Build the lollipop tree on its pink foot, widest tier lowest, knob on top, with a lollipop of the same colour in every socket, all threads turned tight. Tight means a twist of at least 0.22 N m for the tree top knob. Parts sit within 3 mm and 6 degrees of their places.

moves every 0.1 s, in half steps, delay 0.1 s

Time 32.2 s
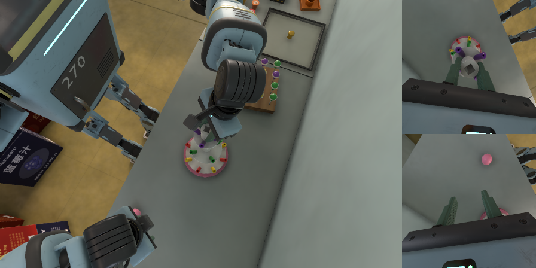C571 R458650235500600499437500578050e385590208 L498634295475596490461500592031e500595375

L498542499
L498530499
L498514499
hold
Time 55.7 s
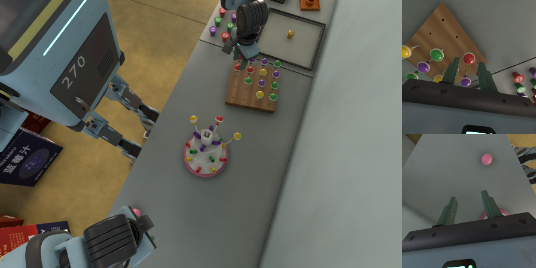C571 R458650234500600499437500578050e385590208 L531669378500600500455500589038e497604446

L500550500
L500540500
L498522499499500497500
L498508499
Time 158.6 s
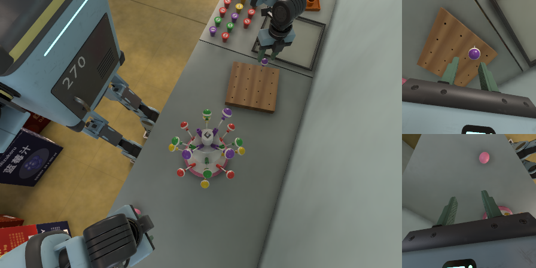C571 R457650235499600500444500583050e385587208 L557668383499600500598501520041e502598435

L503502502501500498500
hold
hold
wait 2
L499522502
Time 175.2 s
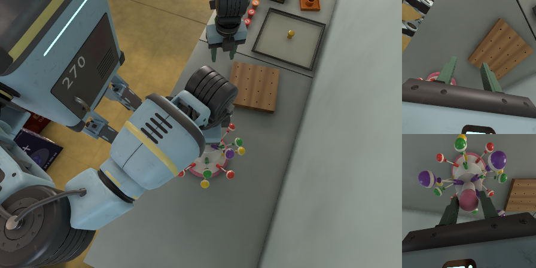C571 R499633296500600501478499598042e443577242 L513648367500600501598500518050e500588443

R500498500500386500500
R500500500500386500500e502508501
R500502500500388500500
R500500500500388500500
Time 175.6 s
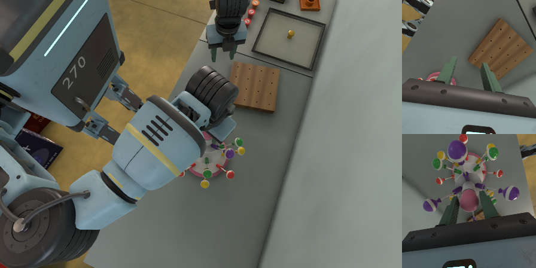C571 R499633296499600501408499540042e443579242 L513647367500600500598500518050e500588443

R500500500502386501500e502506501
R500500500502386501500
R500500500500388500500
R500502500500388500500e502506501
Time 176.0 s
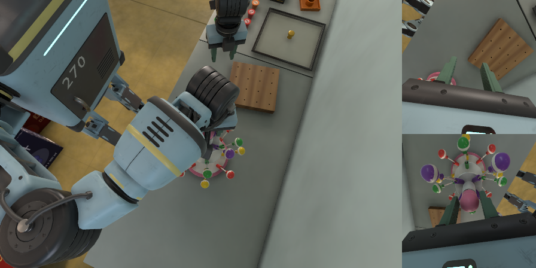C571 R499633296499600501405499469042e443581242 L513648367500600501598500518050e500588443

R500500500500386500500
R500500500500386500500
R500500500500386500500e501504498
R500500500502388501500
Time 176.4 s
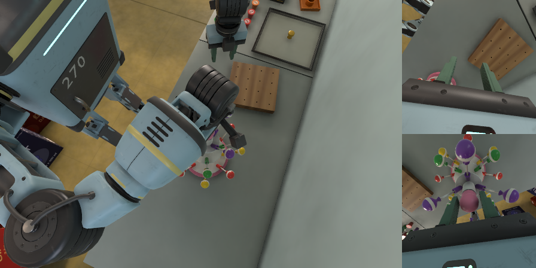C571 R499633296499600500469499405042e444582242 L513648367500600501598500518050e500588443

R500500500502388501500
R500500500500390500500e498502499
R500500500500410500500
R500500500500440500488
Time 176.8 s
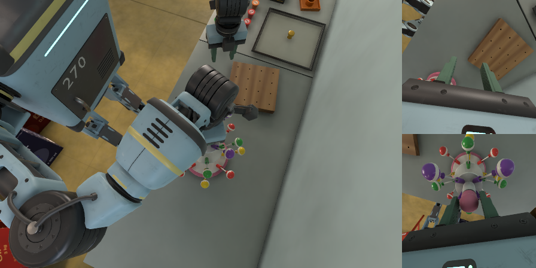C571 R499633296500600499543500410042e444582242 L513647367500600500598500518050e500588443

R500502500502488501500
R500500500500536500500
R500500500500576500500e500494500
R500500500500600500500
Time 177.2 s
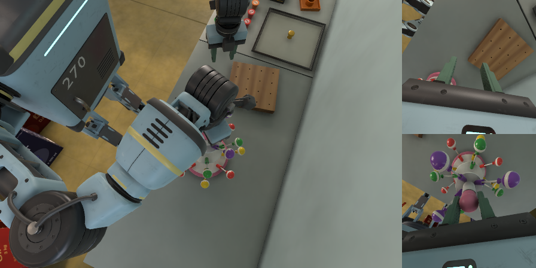C571 R499633296499600500527500404034e444583242 L513648367500600501598500518050e500588443

R500500500498612499495
R500500500498614499500e499492502
R500500500498614499500
R500500500498614499500
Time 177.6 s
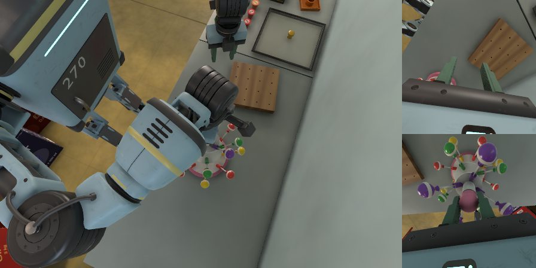C571 R499633296499600500456500410034e443581242 L513647367500600501598500518050e500588443

R500500500500614500500e500492500
R500500500499612502500
R500500500499614502500
R500500500498614499500e499490502
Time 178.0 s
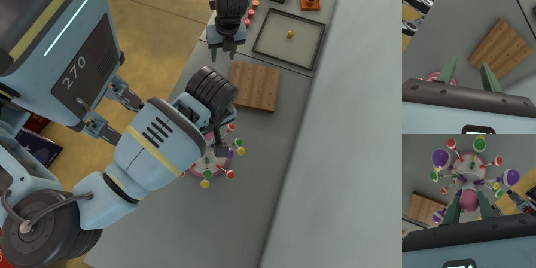C571 R499633296499600501404499472034e443580242 L513648367500600501598500518050e500588443

R500500500498614499500
R502500501500614500500
R502500501500614500500e500490500
R502500501500612500500
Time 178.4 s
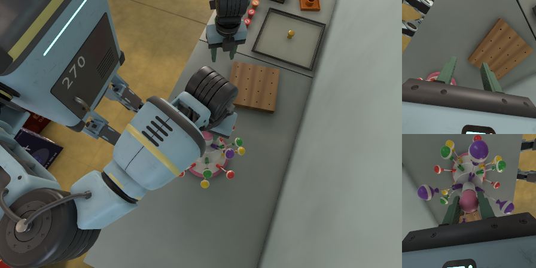C571 R499634296499600501415499553034e443578242 L513648367500600501598500518050e500588443

R502500501500612500500
R502500501498614499500e499488502
R502500501498614499500
R502500501500614500500e498486503
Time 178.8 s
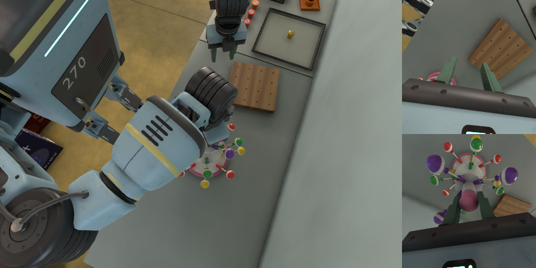C571 R499634296499600501482499598034e443576242 L513648367500600501598500518050e500588443

R503500499498614499500
R503500499498614499500
R503500499500614500500e501486503
R503500499499614502500
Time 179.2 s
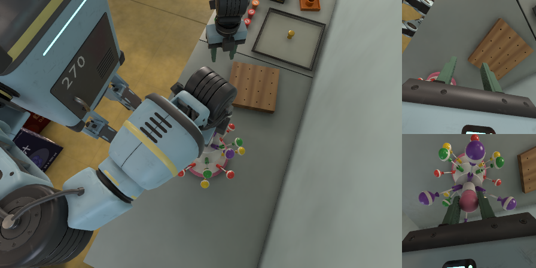C571 R499634296500600501561499579034e442574242 L513648367500600501598500518050e500588443

R501500498497614501500
R501500498498614499500e500482507
R501500498498614499500
R501500498500610500500
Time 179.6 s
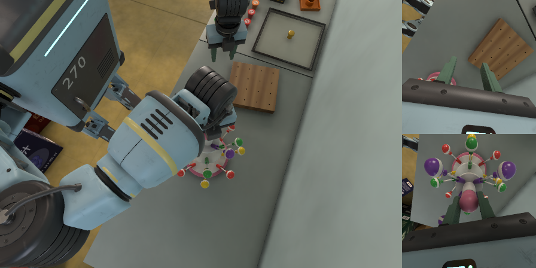C571 R499634296500600500600500498034e442570243 L513647367500600500598500518050e500588443

R501500498500590500500
R501500498500564500500
R501500498500536500500
Re499490504
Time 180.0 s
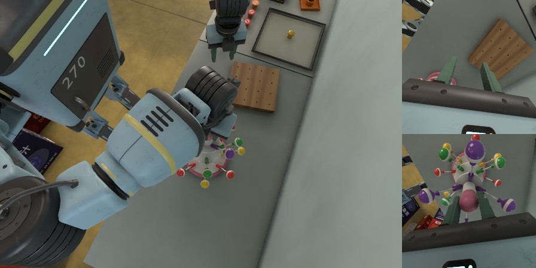C571 R499634296500600500587500450034e442570243 L513648367500600501598500518050e500588443

hold
hold
R500500500500476500510
R500500500500450500509
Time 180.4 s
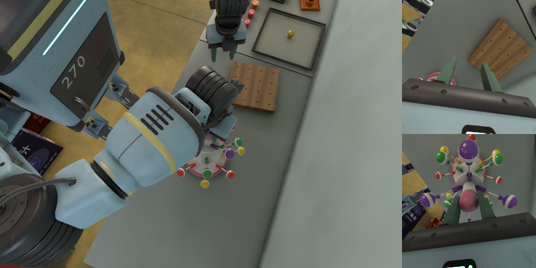C571 R499634296500600500587500451034e442569244 L513648367500600501598500518050e499588443

R501500498500420500500
R500500500500400500500
R499500502500390500500e502510497
R500500500500386500500
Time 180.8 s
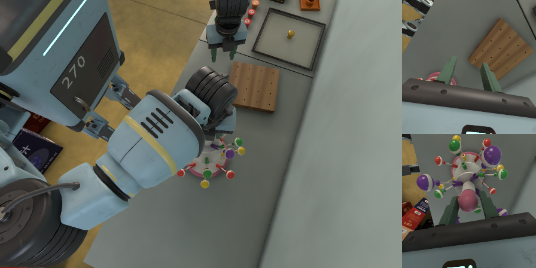C571 R499634296500600500598500521043e442572243 L513648367500600501598500518050e500588443

R500500500500386500500
R500498500500386500500e501510498
R500502500499388502500
R500500500500386500500
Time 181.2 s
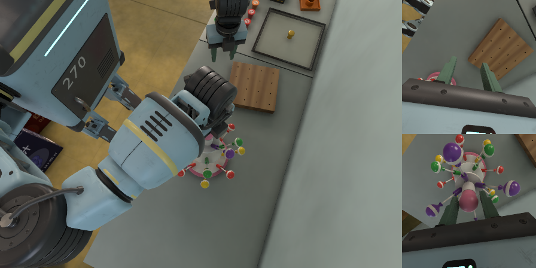C571 R499634295500600500559500581043e442574242 L513648367500600501598500518050e500588443

R500500500500386500500e501510498
R500500500500386500500
R500500500500388500500
R500502500499388502500e502508501
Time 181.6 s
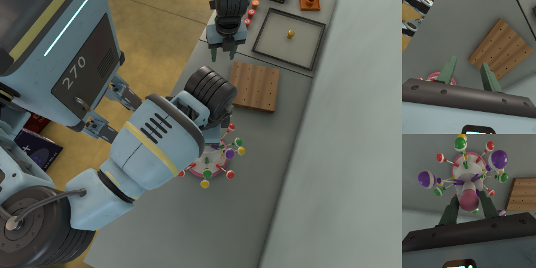C571 R499634296500600501479499598043e443577242 L513648367500600501598500518050e500588443

R500500500500386500500
R500500500500386500500
R500502500499386502500e503508499
R500500500500386500500
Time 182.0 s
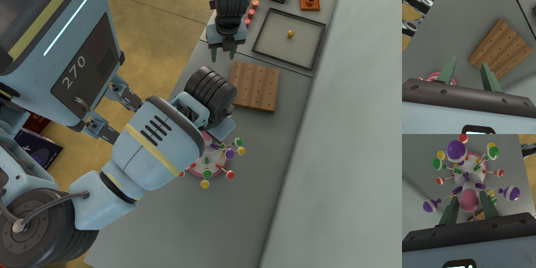C571 R499634295500600500413500550043e443579242 L513648367500600501598500518050e500588443

R500500500502388501500e500504500
R500498500500388500500
R500500500500386500500
R499504502499386502500e503508502 L500504500500500500500
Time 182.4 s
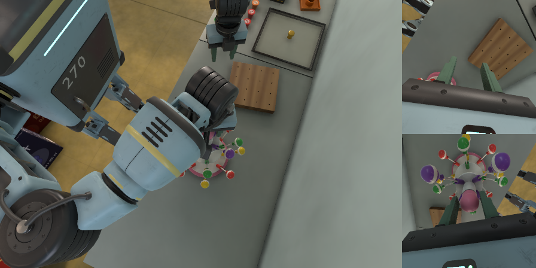C571 R499633296500600500405500470043e443581242 L513647367500600500598500518050e500588443

R500498500500386500500
R500498500500386500500 L500498500
R500500500500386500500e500504500
R500502500500388500500
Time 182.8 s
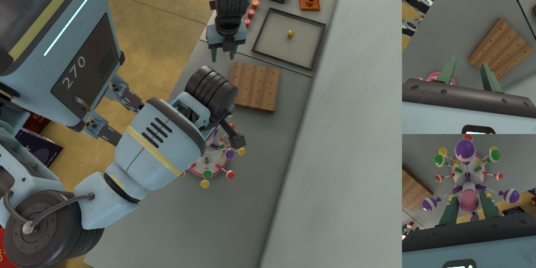C571 R499634296500600500459500409043e443582242 L513648367500600500598500518050e500588443

R500500500502386501500
R500502500501390503500e501504498
R500500500500410500500
R500500500500438500487
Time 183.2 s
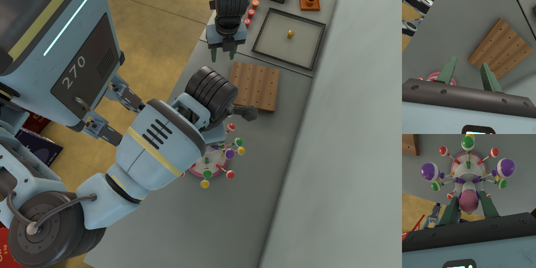C571 R499634296499600500537500407043e444583242 L513648367500600500598500518050e500588443

R500496500500488500500
R500500500500536500500
R500500500500576500500e497494501
R500500500500602500500
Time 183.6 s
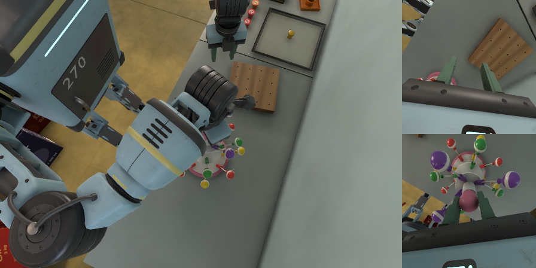C571 R499634296499600500527500404034e444583242 L513648367500600500598500518050e500588443

R500500500498612499495
R500500500498614499500e500492500
R500500500498614499500
R500500500500614500500
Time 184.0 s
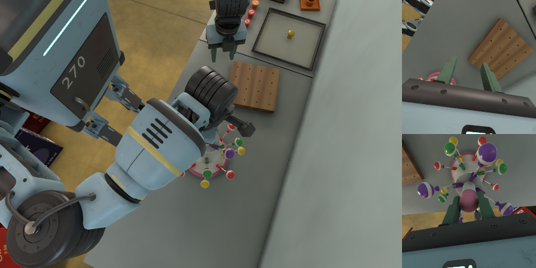C571 R499634296499600500447500415034e443581242 L513648367500600500598500518050e500588443

R500500500500612500500e500492500
R500502500500612500500
R500502500498614499500
R500502500498614499500e499490502
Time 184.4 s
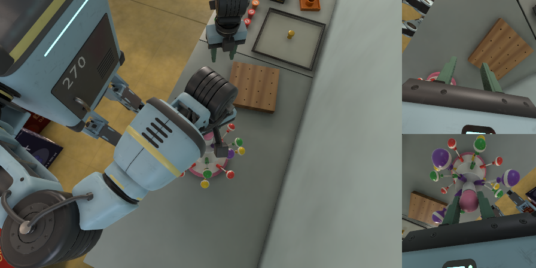C571 R499634296500600501404500472034e443580241 L513648367500600500598500518050e500588443

R502502501500614500500
R502502501500614500500
R502502501500614500500e499490502
R502502501500614500500
